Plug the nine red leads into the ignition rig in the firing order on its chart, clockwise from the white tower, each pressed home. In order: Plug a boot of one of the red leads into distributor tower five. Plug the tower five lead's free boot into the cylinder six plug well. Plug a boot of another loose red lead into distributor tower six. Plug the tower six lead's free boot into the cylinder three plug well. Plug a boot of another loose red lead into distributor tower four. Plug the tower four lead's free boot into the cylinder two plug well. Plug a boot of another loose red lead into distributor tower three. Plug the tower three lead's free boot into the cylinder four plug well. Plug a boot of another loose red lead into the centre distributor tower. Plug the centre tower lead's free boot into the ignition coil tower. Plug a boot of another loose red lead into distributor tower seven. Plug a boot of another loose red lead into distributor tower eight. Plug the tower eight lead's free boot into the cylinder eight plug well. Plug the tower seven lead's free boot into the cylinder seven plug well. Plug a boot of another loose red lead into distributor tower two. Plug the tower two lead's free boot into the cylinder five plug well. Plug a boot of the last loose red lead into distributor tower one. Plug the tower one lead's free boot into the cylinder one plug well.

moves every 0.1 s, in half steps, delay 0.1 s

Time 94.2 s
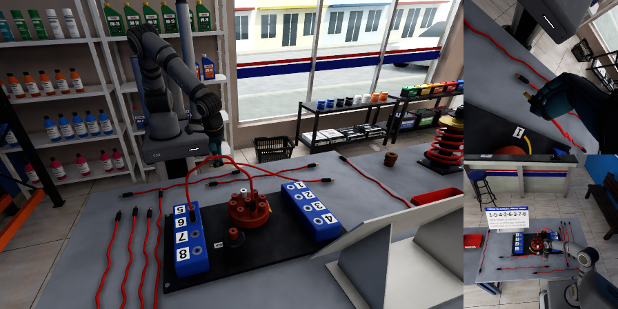C529 R484603417512587453503547588010t513527604i517549605m503550605e429504454

R519440506467512474500
R519438506467512474500
R522436504469514472500
R522436504471514473500
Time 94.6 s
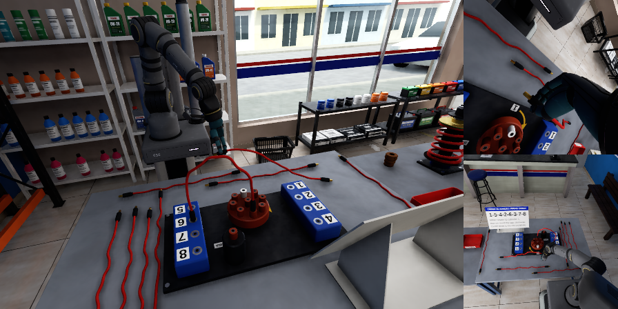C529 R488591418521572434518564575010t512527604i517549605m503550605e427497472

R524434505473516471500
R526432505473516471500
R526428505473516469500
R526426503475518469500
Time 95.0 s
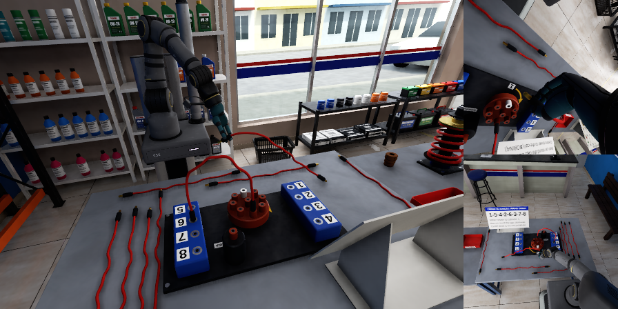C529 R493578419525554420537571559010t512527604i517549605m503550605e426497490

R528426503477518467500
R528426501479520468500
R530424501482520466500
R532422501482520466500
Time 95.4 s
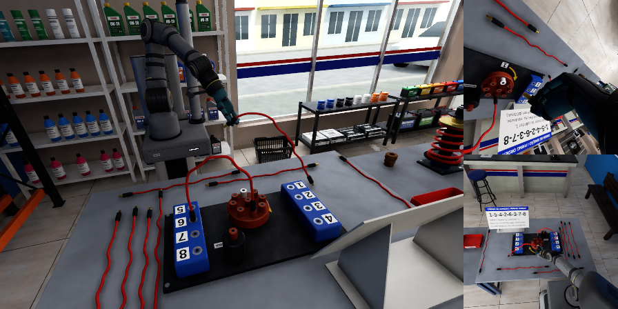C529 R498564419524536410558569543010t511527604i517549605m503550605e424499503

R532422501482520466500
R532430499484520466500
R535462496485514468500
R535502492489508473500
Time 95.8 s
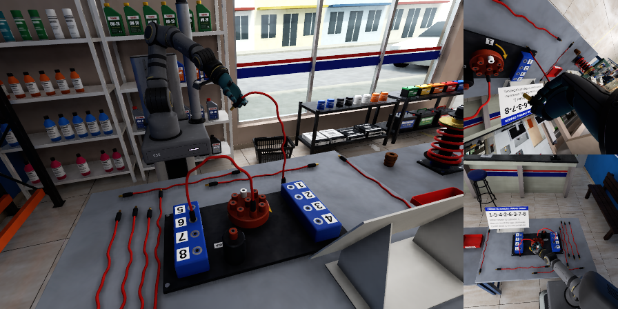C529 R504549420517521404577559526010t511527604i517549605m503551605e425502512

R524556486494502481500
R513596487497500488500
R510614483502498486500
R513612477502496480500
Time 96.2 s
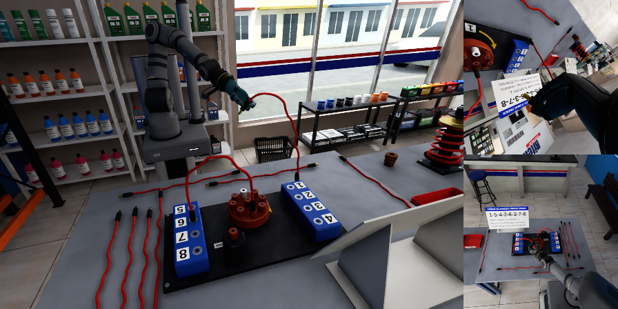C529 R509556418516514402585549521010t510527604i517549605m503551605e427499504

R512604467505496472500e501506267
R509600457506498464500e505544265
R493598451506498460500e508572298
R474592445505500458500e496588331
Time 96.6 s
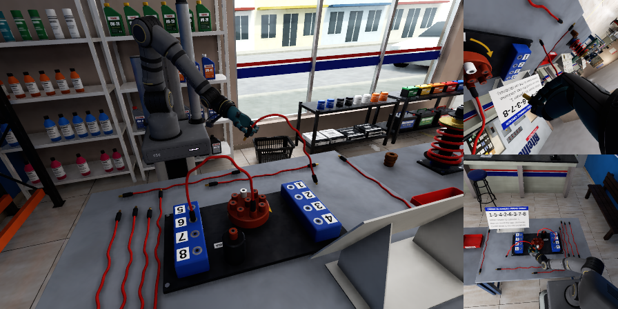C529 R511576412519513403591534523010t511527604i517549605m503551605e429499465

R463576430504500462500e480588367
R466562410505500468500e471584396
R470548390505498476500e466570426
R473538382502498484500e466560444
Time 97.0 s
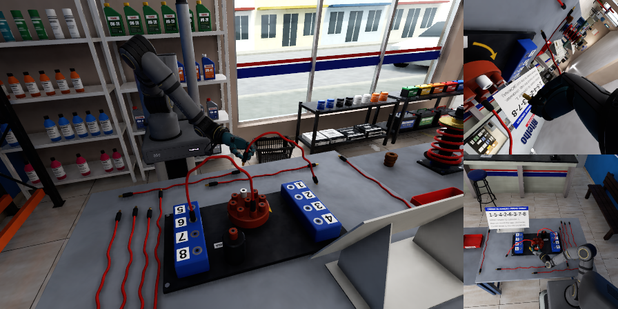C529 R507591400522512403597510523010t511527604i517549605m503550605e427515438

R476530385501500490500t505521491m501491496e470552459
R482526391501500492500
R486524408
R490522426
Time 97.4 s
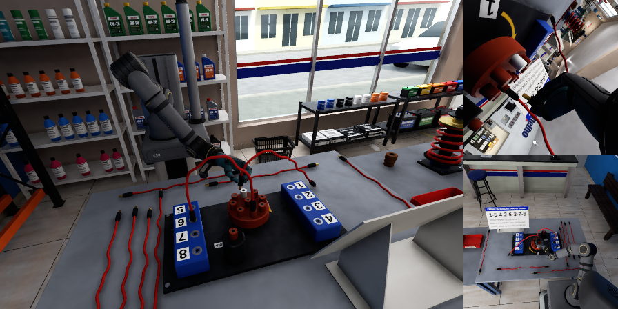C529 R503597378523511403597502524010t511527604i517549605m503550605e421526429

R495514455500500498500
R498506478
hold
hold
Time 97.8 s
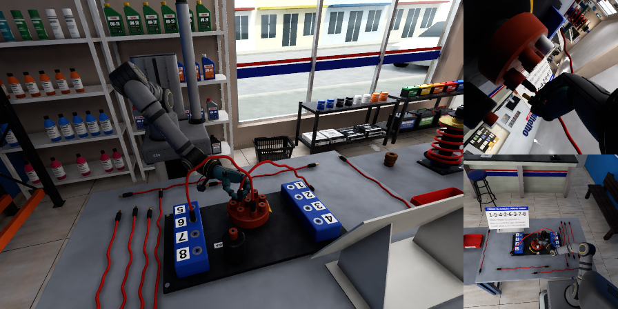C529 R502601368524511403597500524010t511527603i517549605m504550605e420531426

hold
hold
Rt505521492
hold
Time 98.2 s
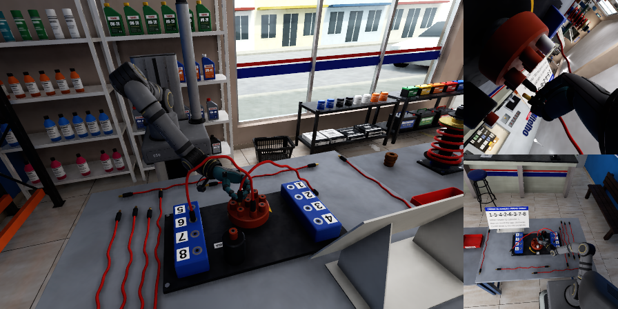C529 R502601368524511403597500524010t511527603i517549605m504550605e420531426

hold
hold
hold
hold
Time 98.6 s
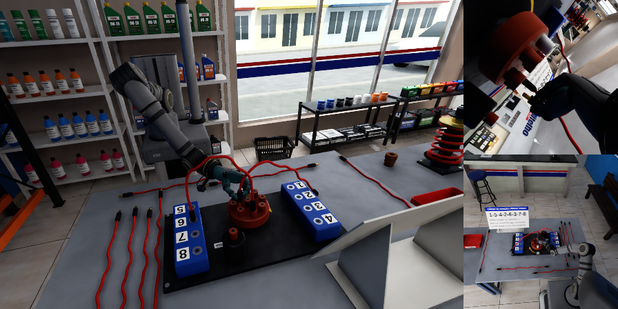C529 R502601368524511403597500524010t512526603i517549605m504550605e420531426

hold
R500510500505500494500
R500520502509500491500
R500524502
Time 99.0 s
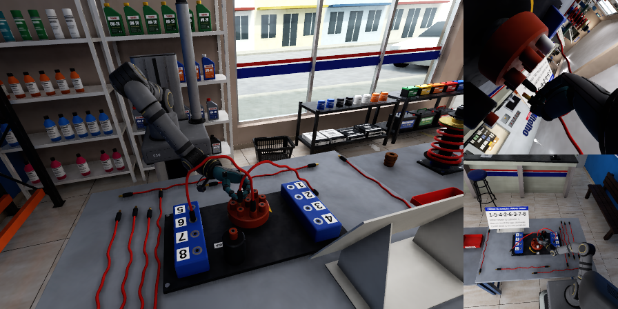C529 R502601368524511403597499524010t512526604i517549605m504550605e420531425

R500518500504500496500
R500512500
hold
hold
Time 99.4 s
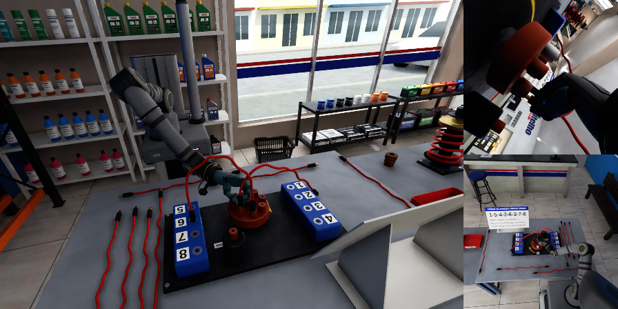C529 R502605368524514404597495524010t512526604i517549605m504550605e420535424

hold
R498502500500500498500t504523491i500485493
R498506498500500496500t505525490i500484493m500491496
R498510498503500490500
R496514498506500485500
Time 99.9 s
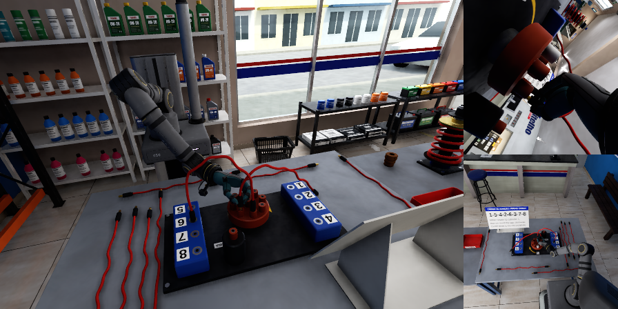C529 R502605368524513404597494524010t512527604i518549605m504550605e420535423

R494516497506500479500
R494516497507500477500
R496516498504500482500
R496520496503500490500
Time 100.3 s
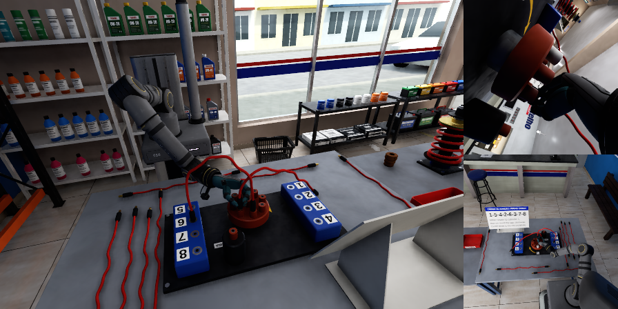C529 R502607368526513404596482523010t511527603i519548605m503550605e419541421

R496522498m501488494
R494522499
R494520501504502500500t510523490i497483492
R496514504
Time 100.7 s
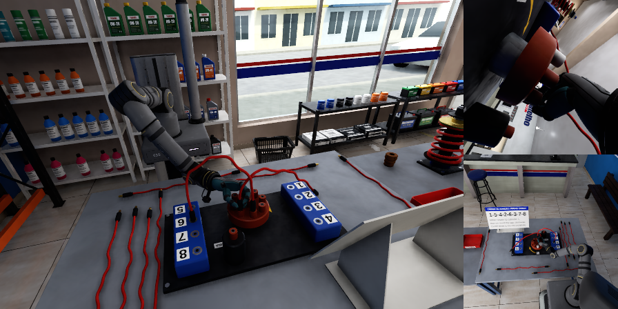C529 R502609368527512404595477523009t509528603i519549605m503552606e419544420

R498514504502500504500t506523490i497484493m500489495
R500514504501500510500e500500500
R500512502498500514500
R500508500498500516500
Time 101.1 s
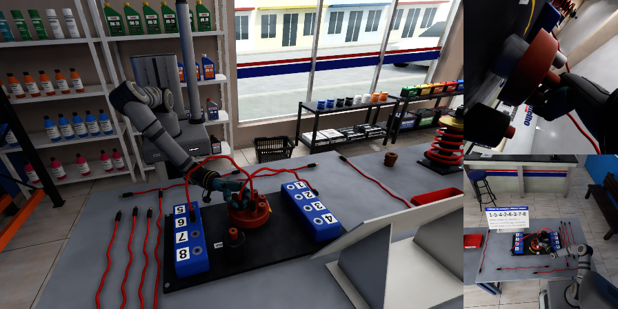C529 R502609368526513404595479523009t508528603i522548605m503552606e419544420

hold
hold
hold
R500504500500500514500
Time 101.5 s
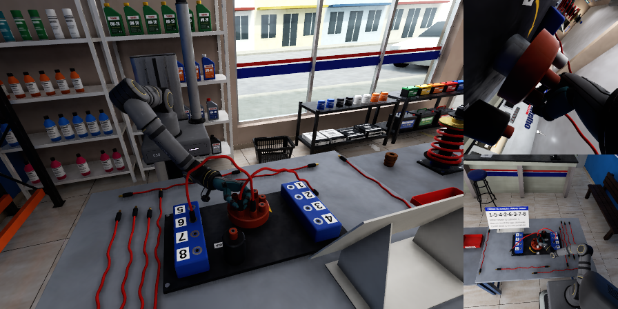C529 R502609368525513404596485523009t508528603i522548605m502551606e419542421

R500498502498500522500t505518493i495487494m501492496
Rt502507498i498496498m501497499
R500500500499500510500t499500500i501500500m500501500
Rt499499500i502501500m500502500
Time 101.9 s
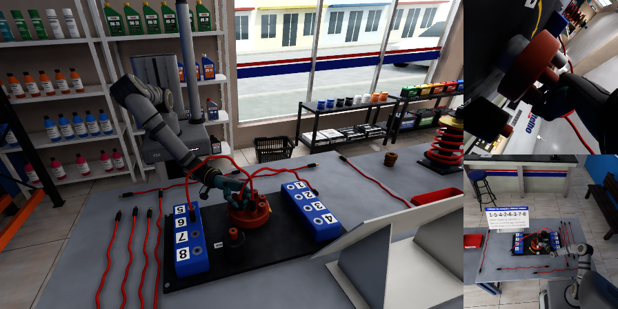C529 R502609368524514404597493523010t509527603i520549605m503551605e420539422

Rt499499500i501501500m499503500
Rt499499499i501502499m500503500
Rt500495500i501507500m500506500
Rt502492500i499510500m501506500
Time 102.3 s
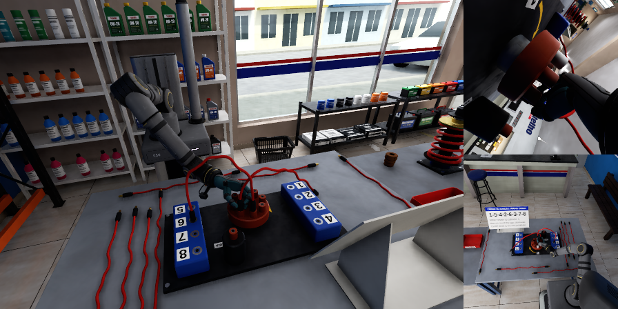C529 R502609368524514404597495523015t509525604i522551605m502554605e421538422

Rt503494501i498510500
Rt503498501i495508500
R498496504i496502500
R494486521i498498500
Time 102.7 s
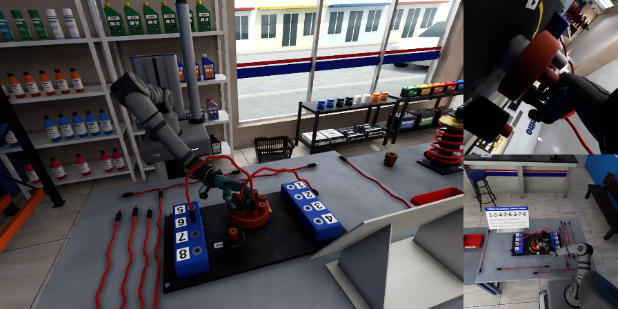C529 R502609368524514404597495523030t511518604i520562605m503559605e421538422

R489472543
R486452557t501500500
R484438559
R486434551e482438538
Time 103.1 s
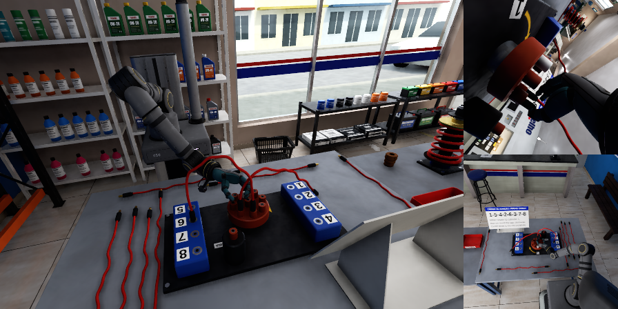C529 R500604375524514404597495523028t512519604i518560605m503560605e420532425

R490442539
R494462521
hold
hold
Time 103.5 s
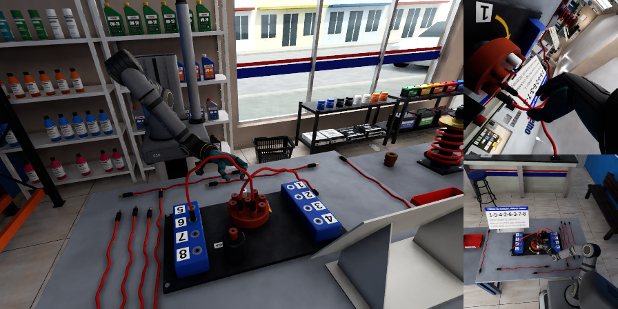C529 R498594383524514404597495523028t513519604i518560605m503560605e417522432

hold
R498500500
hold
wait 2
R509502531507506495500
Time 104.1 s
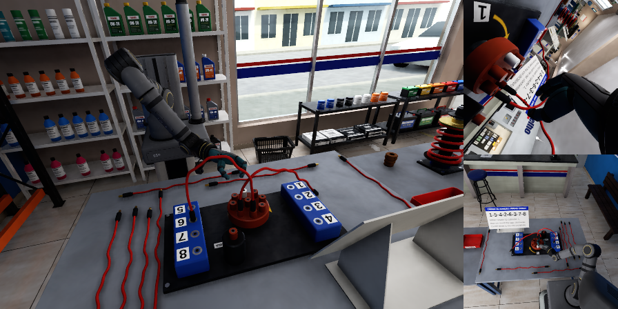C529 R498594383524514404597495523028t513519604i518560605m503560605e417522432

R519504564515512492500
R534508596524518486500
R543510607528522485500e545516489
R549514608530524483500
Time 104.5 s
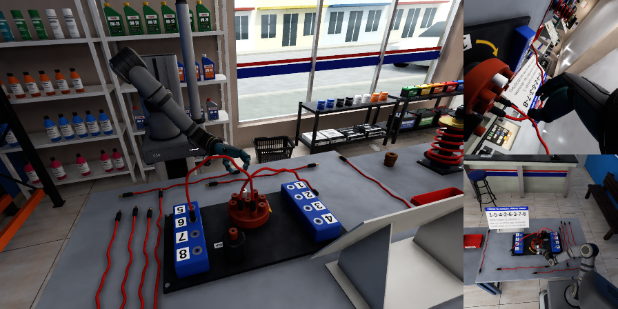C529 R502595395517523404598487514028t513519604i518560605m503560605e421521432

R554514598532524483500
R563514583532524483500
R569512566532524483500e570552484
R575512548532526481500e570558487
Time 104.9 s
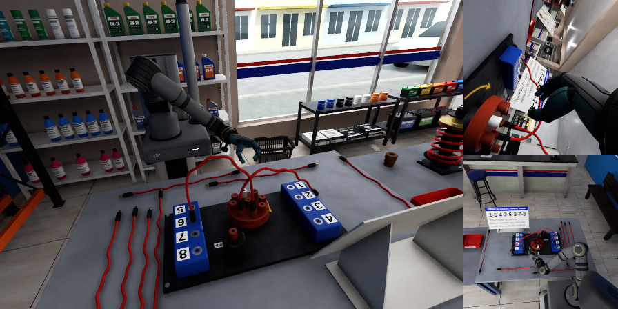C529 R513598413506541409597475495028t513519604i518560605m503560605e432528429

R581512533534526482500e567558493
R589514516534524482500e566556501
R593514500532524481500e562556505
R596518488532524481500e561556511
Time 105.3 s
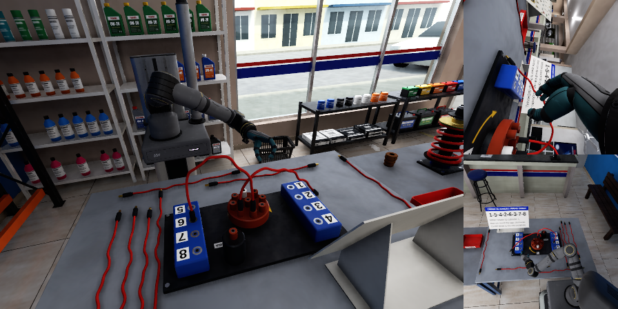C529 R528601419497559420591468473028t513519604i518560605m503560605e445538427

R597520478532524481500e561556517
R598526468532522481500e558560520
R597530460532522479500
R592534454530522481500
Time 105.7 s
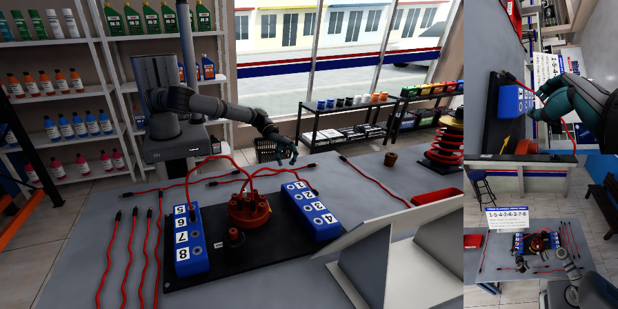C529 R547606416492576435581467452028t513519604i518560605m503560605e457549430

R586534451528522481500
R571532453524518484500
R555528460518512486500
R531516473509506491500
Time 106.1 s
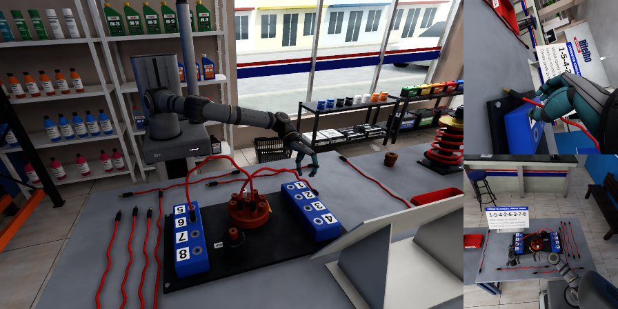C529 R562614408492587451569470435028t513519604i518560605m503560605e468560438

hold
hold
hold
hold
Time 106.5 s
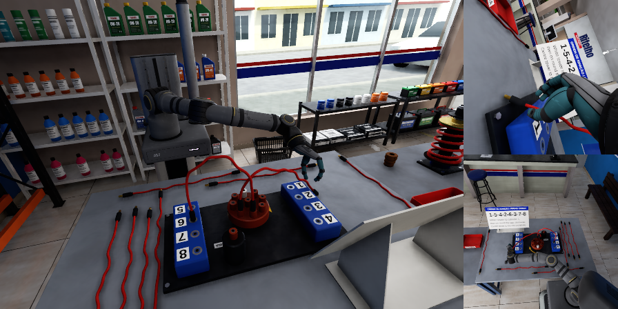C529 R565616406494588454567470433028t513519604i518560605m503560605e471563442

hold
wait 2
R506516499498492502500
R514536498497484506500
R517550494497478506500
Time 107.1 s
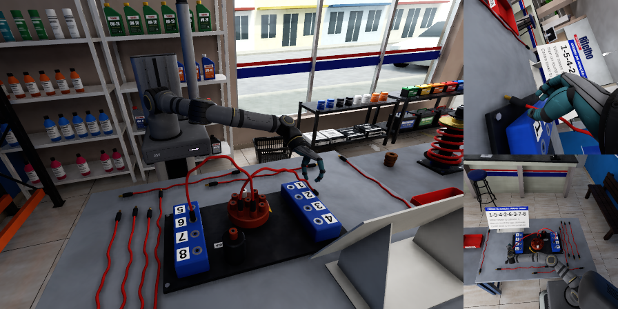C529 R566617406495588452570469435028t513519604i518560605m503560605e471563442

R513552489497480506500
R507544487498486504500
R503534488498492502500
R501518492
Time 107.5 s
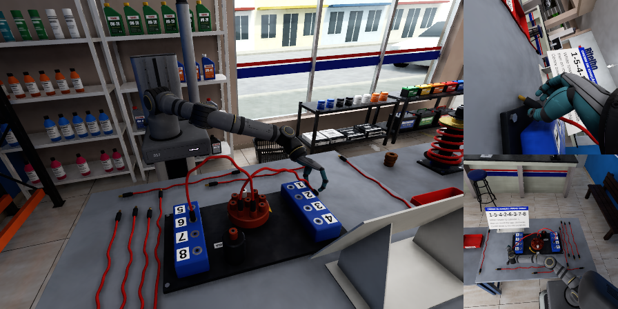C529 R568626404497587451577471444028t513519604i518560605m503560605e472568444

hold
R498500498
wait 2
Rt500504500i500496500m500494500
hold
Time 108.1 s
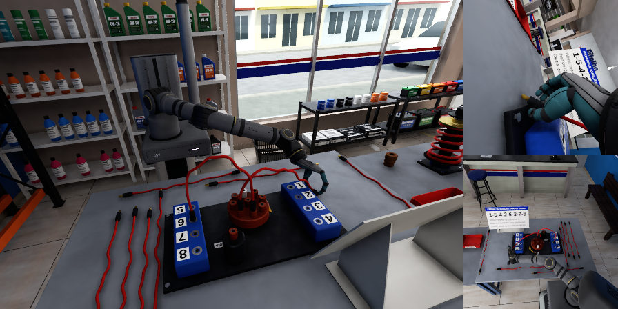C529 R568628403497587450578471445028t512519604i518560605m503560605e473569444

Rt500504500i500496500m500494499
Rt500504500i500496500m500494499
Rt500504500i500496500m500495500
Rt500504500i500496500m500496500
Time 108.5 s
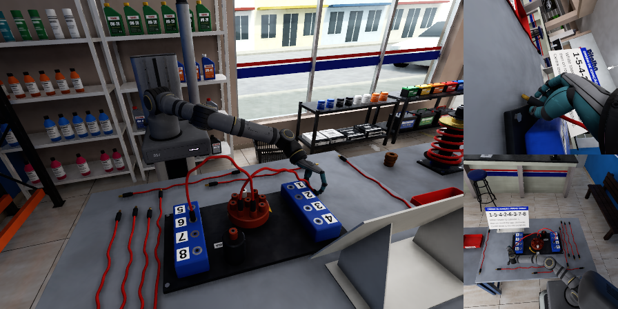C529 R568628403497587450578471445016t512524604i518554605m503552605e473569444

Rt500502500i500496500m501500500
Rt500499500i500496500m500501500
Rt500502500i499500500m500499500
Rt501510497i499496498m500496498
